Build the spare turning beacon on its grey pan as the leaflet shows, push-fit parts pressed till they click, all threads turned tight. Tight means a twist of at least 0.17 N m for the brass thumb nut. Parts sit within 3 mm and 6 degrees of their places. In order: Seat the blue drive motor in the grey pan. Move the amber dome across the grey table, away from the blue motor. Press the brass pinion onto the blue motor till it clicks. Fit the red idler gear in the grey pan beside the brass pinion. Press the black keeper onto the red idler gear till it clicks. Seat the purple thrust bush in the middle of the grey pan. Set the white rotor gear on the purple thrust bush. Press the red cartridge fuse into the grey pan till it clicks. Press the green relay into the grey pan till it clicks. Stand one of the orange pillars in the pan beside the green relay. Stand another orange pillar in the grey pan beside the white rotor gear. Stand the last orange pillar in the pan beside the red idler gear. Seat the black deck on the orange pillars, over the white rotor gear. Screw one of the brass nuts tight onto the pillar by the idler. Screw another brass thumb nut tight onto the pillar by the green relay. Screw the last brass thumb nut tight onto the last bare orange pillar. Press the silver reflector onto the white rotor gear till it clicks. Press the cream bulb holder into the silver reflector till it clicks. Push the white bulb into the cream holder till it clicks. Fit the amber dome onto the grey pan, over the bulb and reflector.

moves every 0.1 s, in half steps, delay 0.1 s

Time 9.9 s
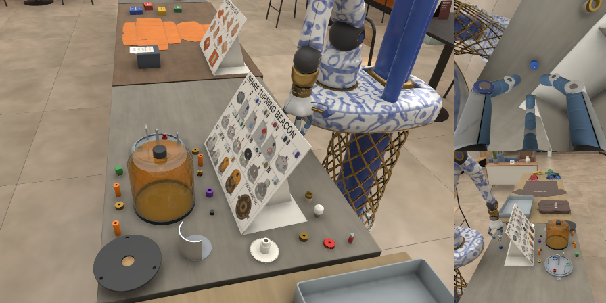C537 R558659477500600501405501469037t500473647i523513646m477513646e573521504

R500534496499512502500
R500518500
R500508500
hold
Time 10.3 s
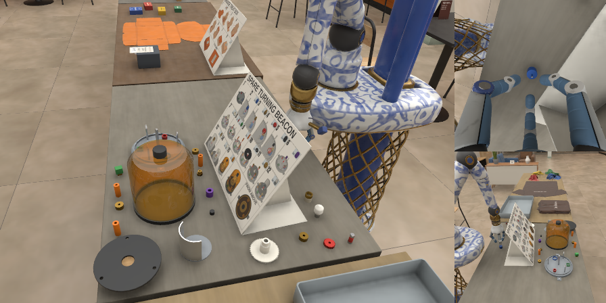C537 R558668476500600501402500482037t500473647i523513646m477513646e570527495

hold
hold
hold
R499508497
R498522495
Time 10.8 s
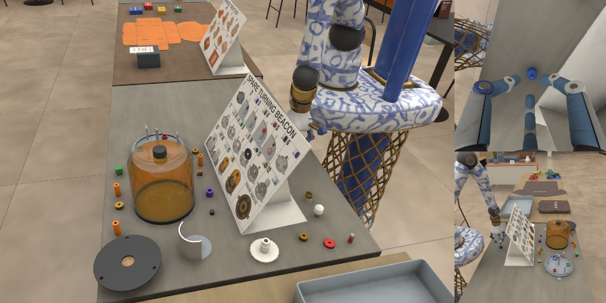C537 R558668476500600500402500481037t500473647i523513646m477513646e570528495

R498538495498500499500
R500548496
R499544497
R500530500
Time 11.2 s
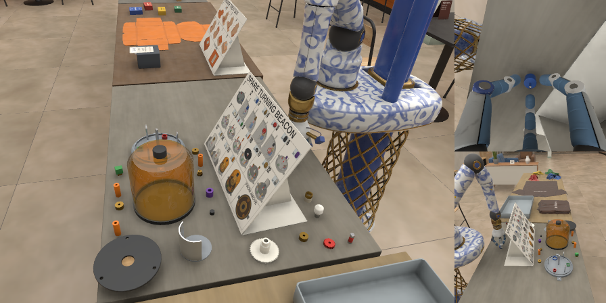C537 R557677475500600500402500481037t500473647i523513646m477513646e566534489

R499514502
hold
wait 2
Rt500505500i496498500m504498500
hold
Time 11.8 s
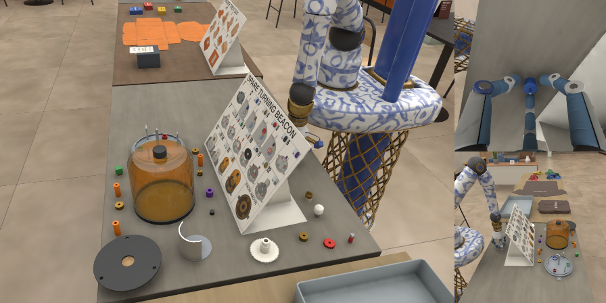C537 R557680475500600500402500481037t500473647i523513646m477513646e564537486

R500500500500502500500t500505500i496498500m504498500
Rt500505500i496498500m504498500
Rt500505500i496498500m504498500
R500498500500502500500t500505500i496498500m504497500
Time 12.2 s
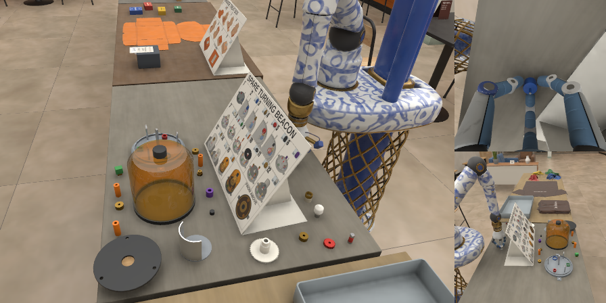C537 R557680475500600500402500482026t500479647i519511647m481511647e565537486

Rt500505500i496497500m504497500
Rt500501500i499499500m501500500
R500500500t500504498i495497497m505497497
R500498500t500508495i490494494m510494494
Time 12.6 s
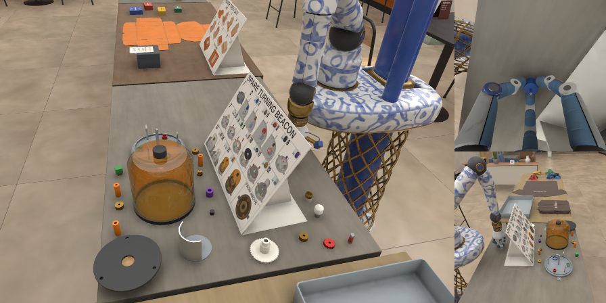C537 R557680475500600500401500483021t500483648i517510647m484509647e565537486

R500484500t500510495i487492493m513493493
R500468500500496500500
R499448502m511494494
R497430501500500500500
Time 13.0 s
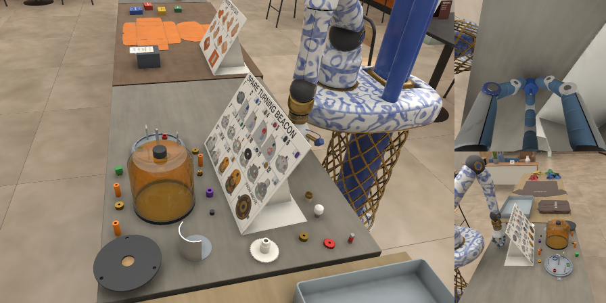C537 R557676474500600500402500482018t500484646i515509646m485509646e566534488

R497412501500502500500
R495400502500504500500
R490392505500506500500
R485392505501508498500
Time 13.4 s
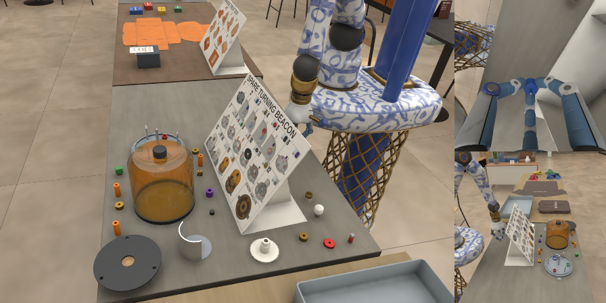C537 R556658475499600499401499483018t500484646i516509646m485509646e574521503

R482394508501512498500
R478394509501514498500
R470396512503518499500
R460400515503522499500
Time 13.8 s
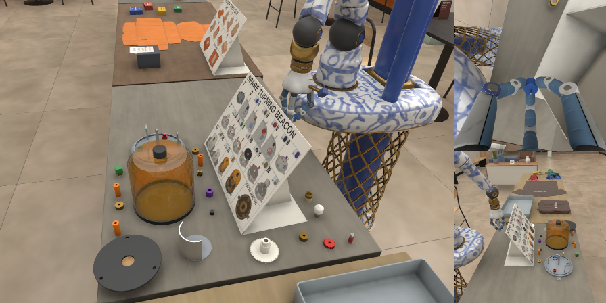C537 R553635477500600499400499491018t500484646i516509646m485509646e587512521

R448406519500530500500
R437412525500536500500
R426428532503542499500
R416442537503550499500
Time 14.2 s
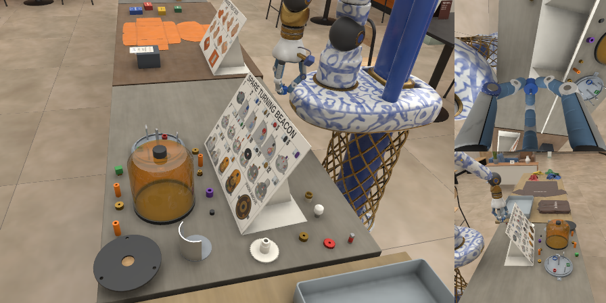C537 R543614481499600499401500512018t500484646i516509646m485509646e594510529

R406462539500556500500
R403480543500558500500
R400498546502558501500
R400512544502558501500
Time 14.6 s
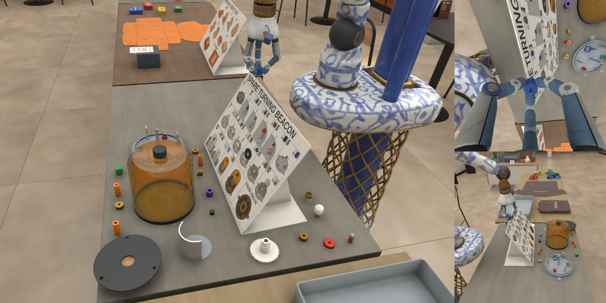C537 R524605490500600499413501550018t500484646i516509646m485509646e588511528

R403526543502558501500
R405540541501556503500
R413556538501550503500
R423568535501546503500
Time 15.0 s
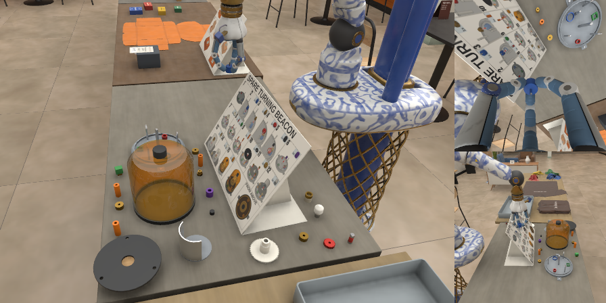C537 R503610500501600500442500581018t500484646i516509646m485509646e573516523

R433580530501540503500
R444592524501532503500
R459600519499526502500
R469604514499520502500
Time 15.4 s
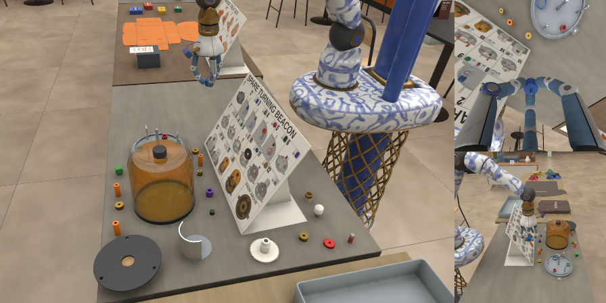C537 R488627506501600501468500595018t500484646i516509646m485509646e557524519

R479604509501512503500
R487600506501508503500
R495582502
R497560501
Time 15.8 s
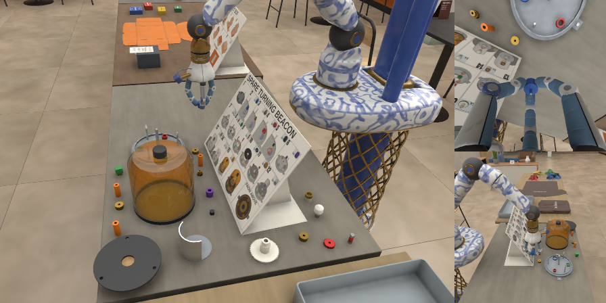C537 R483649509501600501479499598018t500484646i516509646m485509646e545535516

R500536500499500502500
R500518500
hold
hold
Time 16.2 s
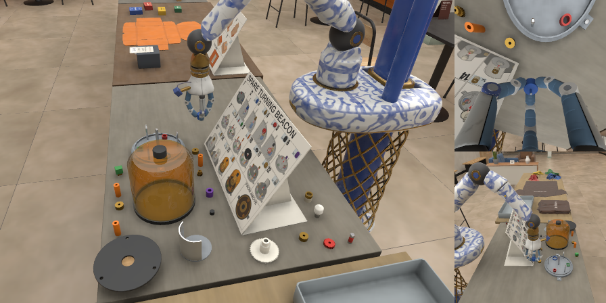C537 R482658509500600501480499598018t500484646i516509646m485509646e541539515

hold
B502503500
R500500500 B508513500
B516526500
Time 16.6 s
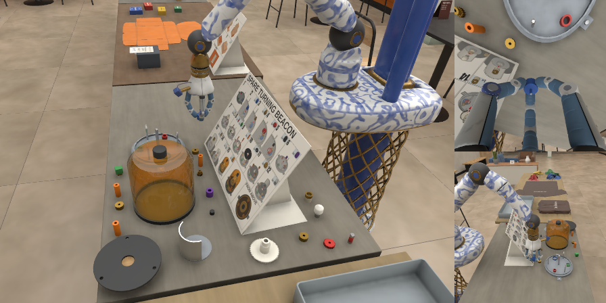C537 R482658508500600500480500598018t500484646i516509646m485509646e541539514

B523537500
B528544500
B530547500
B528544500
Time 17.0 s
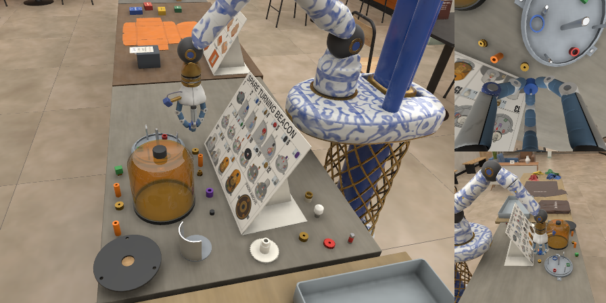C537 R474658487500600500480500598018t500484646i516509646m485509646e533539493

B523537500
B516525500
B507512500
hold
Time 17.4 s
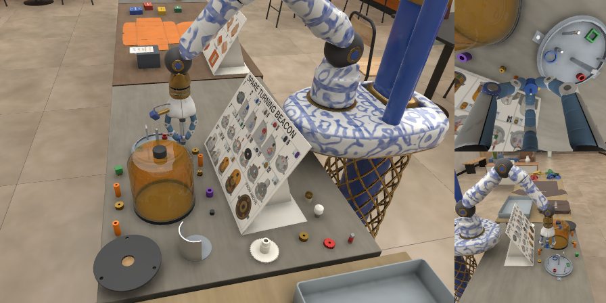C537 R469658474500600501480499598018t500484646i516509646m485509646e529539480

R503498503
hold
hold
hold
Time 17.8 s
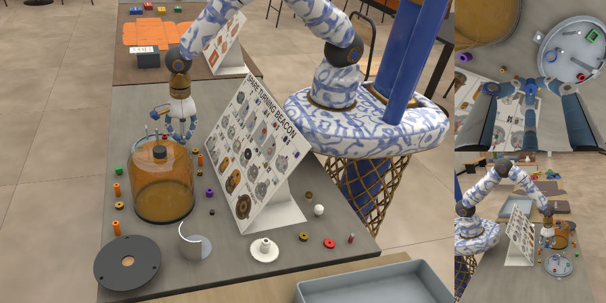C537 R470658474500600501480499598018t500484646i516509646m485509646e529539480

hold
R495502502500504500500
R487508506500508500500
R474514512500516500500
R461520518500522500500
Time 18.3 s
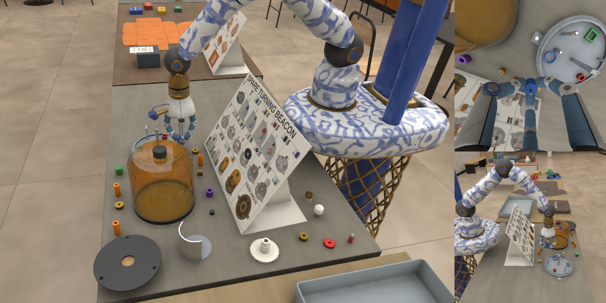C537 R469659474500600500483500598018t500484646i516509646m485509646e528540480

R452528520500526500500
R451532522500528500500
R464536516499522502500
R477536511499514502500
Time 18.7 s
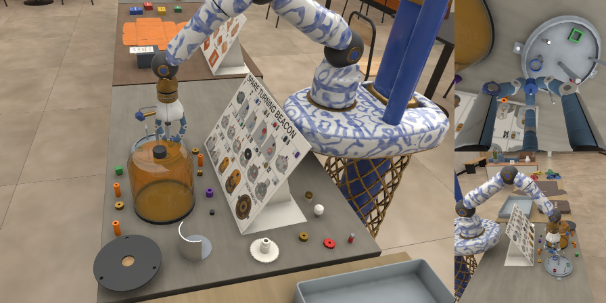C537 R459664479501600501501499600018t500484646i516509646m485509646e521549480

R490526505
R497514501
R500506500
Ri488492493m511495495
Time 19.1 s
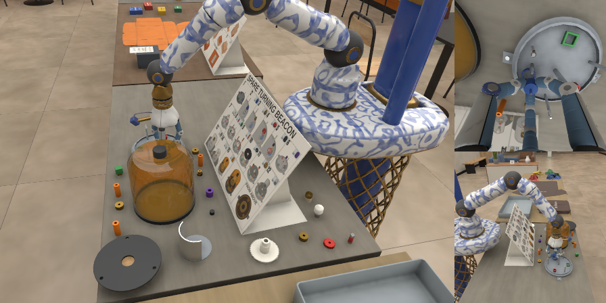C537 R456670480500600500507500600018t500484646i516509646m485509646e518555480

hold
hold
hold
hold
hold
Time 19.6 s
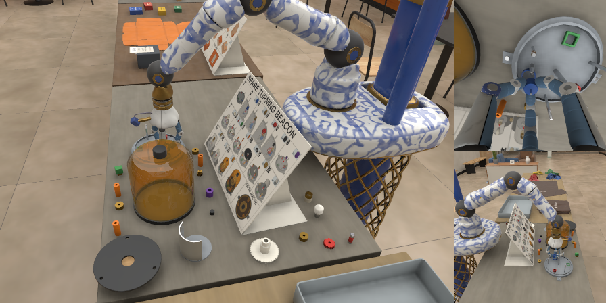C537 R456671480500600500507500600018t500484646i516509646m485509646e518555480

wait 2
R501500498
R498504495
R496508494
R496508494
R496508494
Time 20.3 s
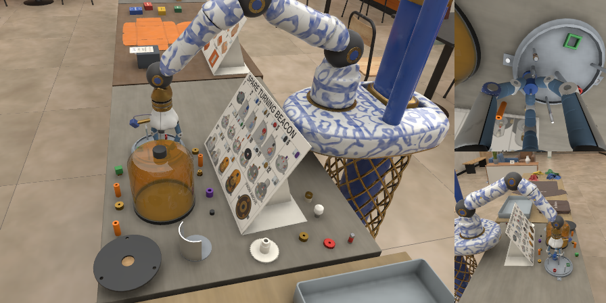C537 R455672479500600500507500600018t500484646i516509646m485509646e517556480

R498508495
R499506497
R500506500
hold
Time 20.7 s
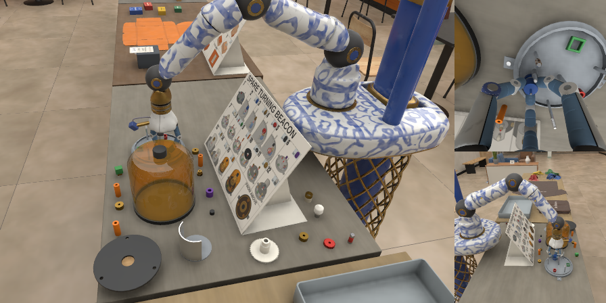C537 R455673478500600500507500600018t500484646i516509646m485509646e516557479

R502504501
R502504501
R500504500i487493493m510494495
R500504500
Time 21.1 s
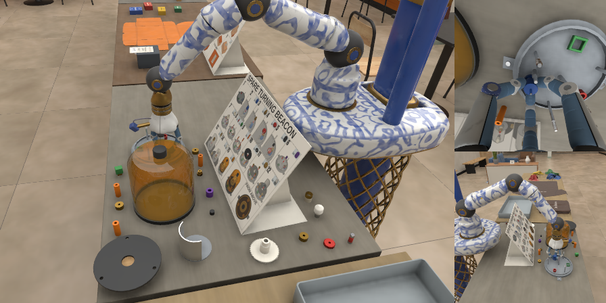C537 R455674478500600500507500600018t500484646i516509646m485509646e516558479

R500504500
R500506500
R500506500
R500506500
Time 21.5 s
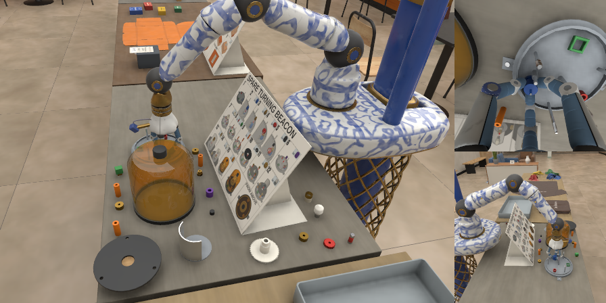C537 R455675478500600500507500600018t500484646i515509646m485509646e516558479

R500508500
R500508500
R500510500
R500510500
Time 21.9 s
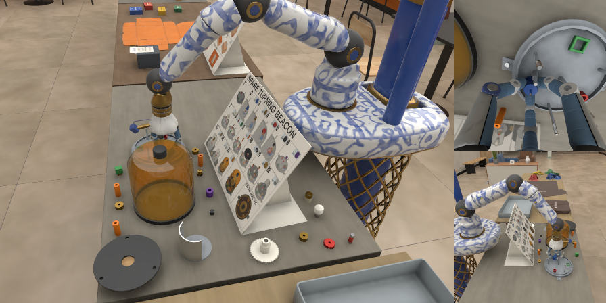C537 R455676478500600500507500600018t500484646i515509646m484508646e516559479

hold
Ri489493494m511495495
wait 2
R500504500t500507497i492495496m508496497
R500500500t500502499i498498499m502499499
R500500500t500499500i501500500m499500500
R500500500t500499500i501500500m499500500
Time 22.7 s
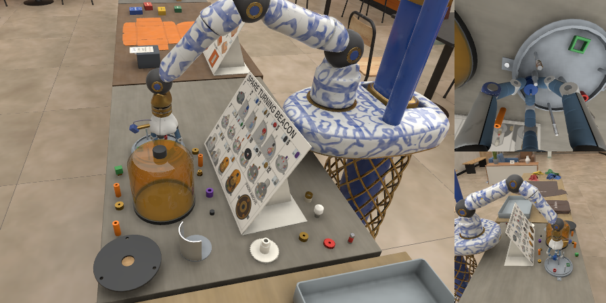C537 R455676478500600500507500600019t500484646i516510646m484509646e516559479

R500500500500498500500t500498500i501501500m499501500
R500498500t500498500i502501500m498501500
R500490500500500500500t500497500i502501500m498502500
R500480500500502500500t500497500m498501500
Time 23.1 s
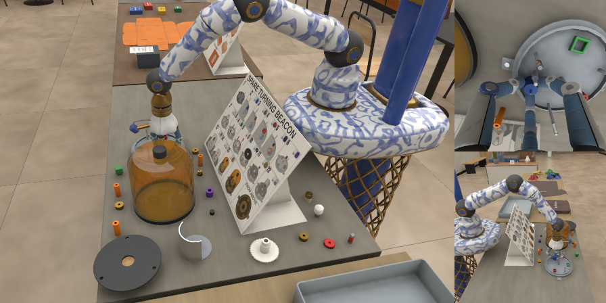C537 R455675478500600500507500600024t500481646i518511646m482510646e516559479

R497476501
R497478503498502499500t500498500
Ri501500500
Rm500501500
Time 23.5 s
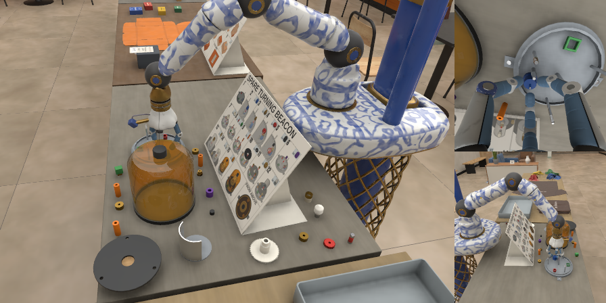C537 R455671479500600499508501600028t500478646i519511646m481511646e517556480

R500500500
hold
Rt500502500i499499500m502499500
Rt500504500i497498500m503498500
R500500500500498500500t500504500m503498500
Rt500504500i497498500m503498500
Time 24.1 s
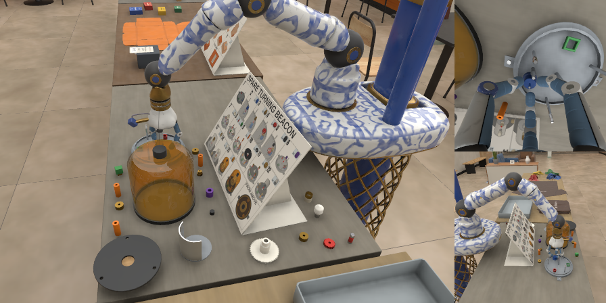C537 R455671479500600499508501600024t500480646i518510646m483510646e517556480

Rt500504500i497498500m504498500
Rt500504500i497498500m504498500
R500502500t500504500i497498500m504498500
R500504500t500504500i496498500m504498500
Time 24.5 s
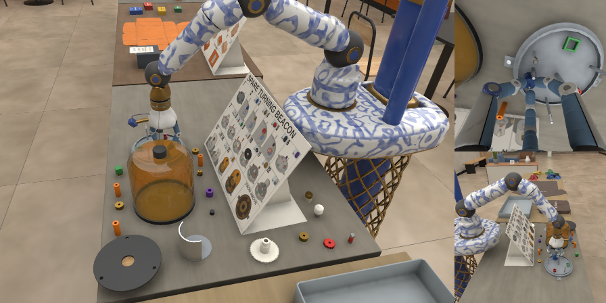C537 R455671479500600499507501600015t500485646i515508646m487508646e517556480

R500506500t500504500m504497500
R500504500t500504500i496498500m504497500
R500506500t500504500i496498500m503498500
R500508500t500505500i496498500m503498500
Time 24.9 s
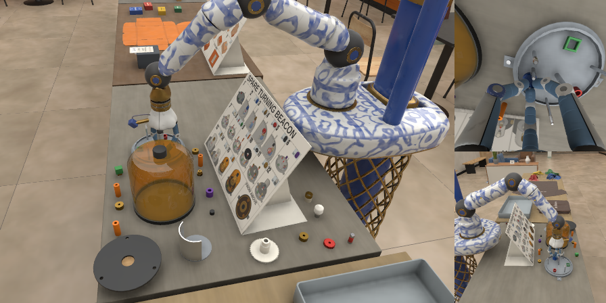C537 R455671479500600499507501600006t500490647i511506646m491505646e517557480

R500510500t500505500i501500500m499500500
R500512500i499499499m500499500
R500512500t500507496i492495495m506496496
R501512503
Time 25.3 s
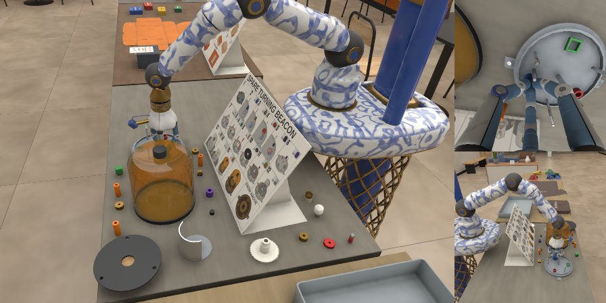C537 R455672478500600499507501600004t500491648i511506647m492506646e516557480

R501514503
R501516503t500506497i492495496
hold
R501518503
R501520503
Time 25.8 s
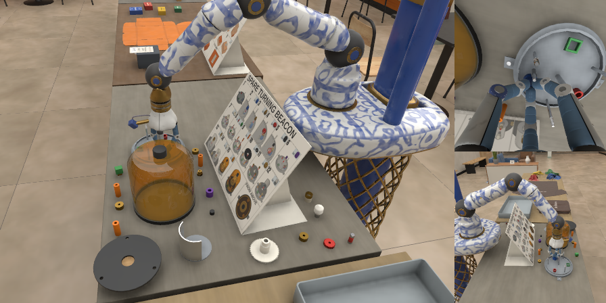C537 R455672478499600499507501600004t500491647i510506646m492505646e516557480

hold
Ri491495496m507495497
Rt500507496i490494495m508494496
Rt500508496i489493494m509494495
hold
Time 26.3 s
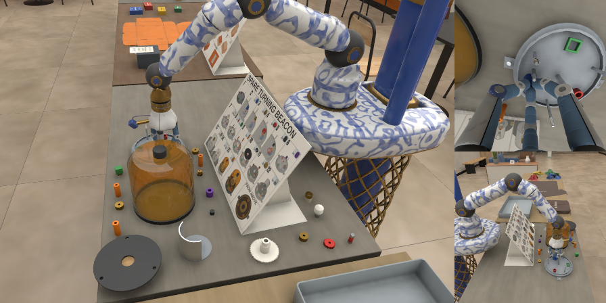C537 R455672478499600499507501600004t500491646i510506646m492505646e516557480

R500510500t500501498i496497496m502498497
R501500498t500485501i509505500m489506501
R501498498t500476501i518511500m481511501
R500498500501502498500t500476502i518511502m480511502
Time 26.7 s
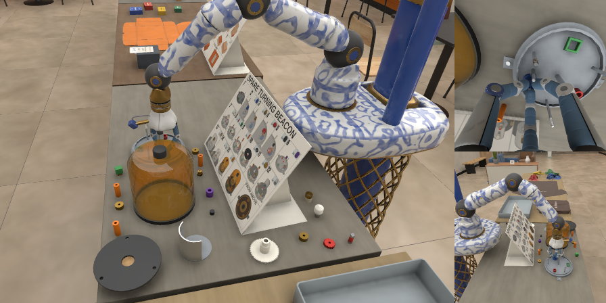C537 R455672478500600499507501600014t500484646i513507645m487507645e516557480

Rt500487500m487507501
R500496500t500496500
R500484500m499501500
R500470500499498502500
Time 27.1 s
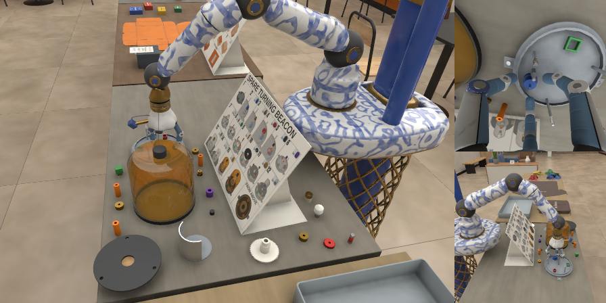C537 R455671478501600500508500600049t500467647i528516647m471516647e516557480

R501452498
R502436494500500500500
R502418490501502498500
R502406484501506498500
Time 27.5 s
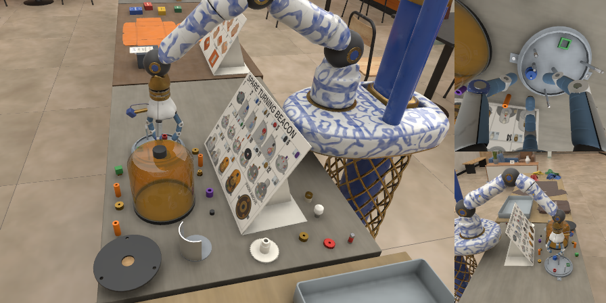C537 R455660478500600499508501600050t500467647i528516647m471517647e520551480

R504402474501510498500
R505406463501512498500
R507414447501516498500
R508424434500522500500
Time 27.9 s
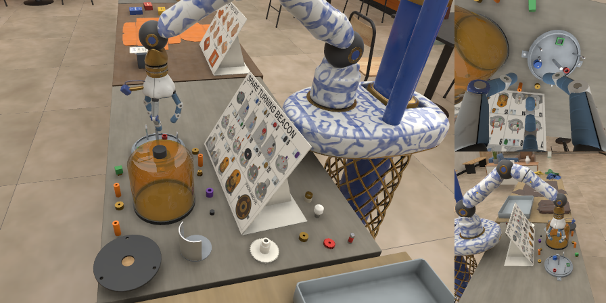C537 R456639471500600500515500599050t500467647i528516647m471517647e527542478

R511440421501526498500
R512454411501528498500
R513470402501530498500
R514478401501532498500
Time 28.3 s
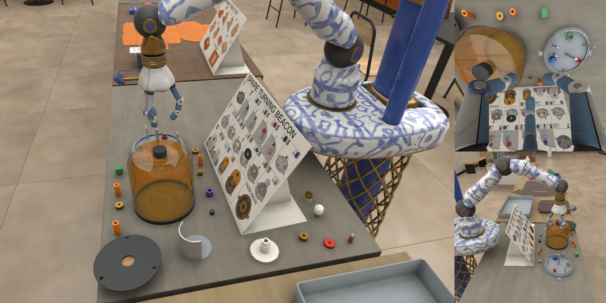C537 R458627453501600500535500594050t500467647i528516647m471517647e533539471

R513484402501532498500
R512488411500530500500
R510504433500522500500
R507516460500514500500
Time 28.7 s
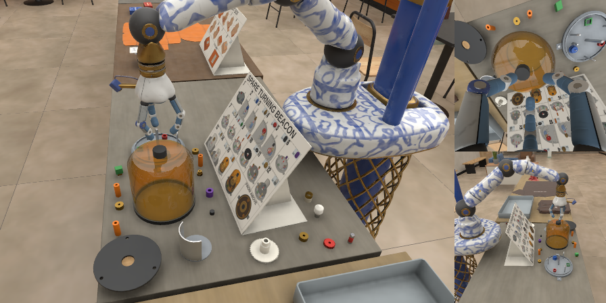C537 R461624433501600500555499584050t500467647i528516647m471517647e535544461

R501518481
R500512494
R501506498
hold
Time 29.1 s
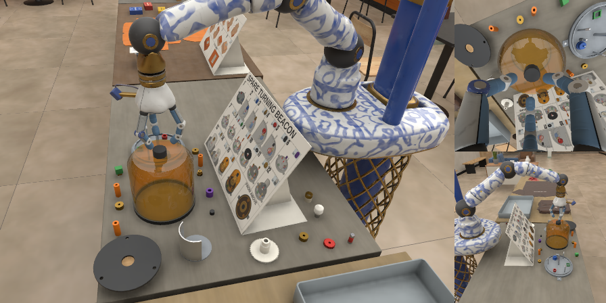C537 R461627429501600500559499581050t500467647i528516647m471517647e534547458

hold
R499500502500502500500
hold
hold
hold
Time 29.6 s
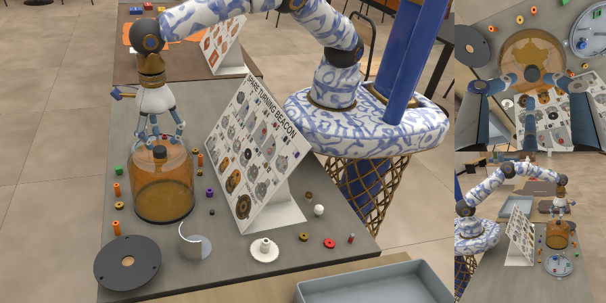C537 R461627429501600500559499581050t500467647i528516647m471517647e534547458

R499506504
R495518507499500502500
R493532508
R493542508499500502500
R494538504
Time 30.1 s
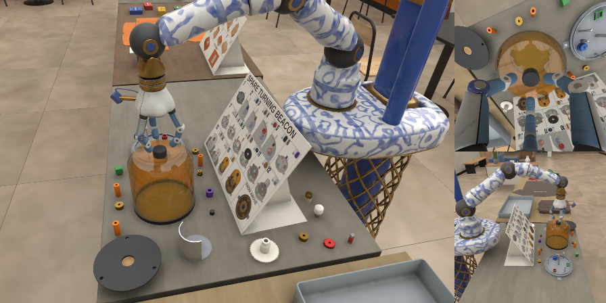C537 R460632431501600500559500581050t500467647i528516647m471517647e533548458

R497526501
R500512500
hold
hold
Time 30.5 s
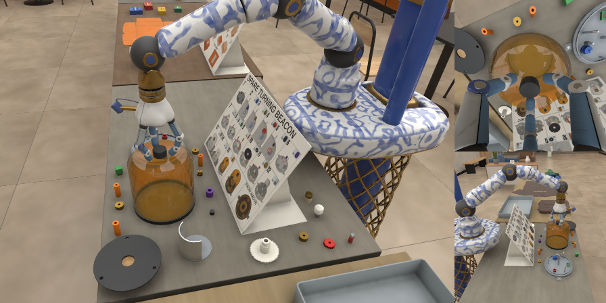C537 R459637431500600500559500581050t500467647i528516647m471517647e532550457

hold
R499500502500498500500t500505500i495497500m505497500
hold
Rt500505500i495497500m505497500
Rt500505500i495497500m505497500
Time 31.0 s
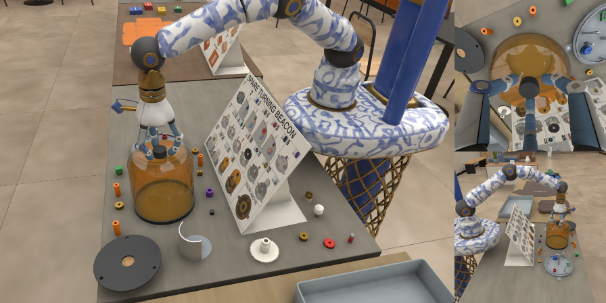C537 R459637431500600500558500581042t500471647i525515647m475515647e532550457

R500500500500498500500t500505500i495497500m505497500
Rt500505500i495497500m501500500
R500500500t500501500i495497500m500500499
R500500500500498500500i498498500
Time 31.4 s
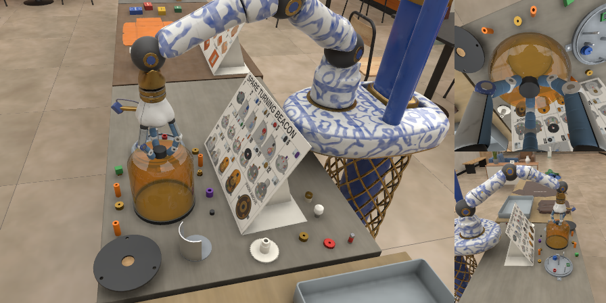C537 R459637431500600500558500582033t500475647i520511647m477514648e532550457

Rt500513494i485491491m518489491
Rt500524488i474485482m530482482
R500498500500498500500t500525487i472484480m532481481
Ri473484481
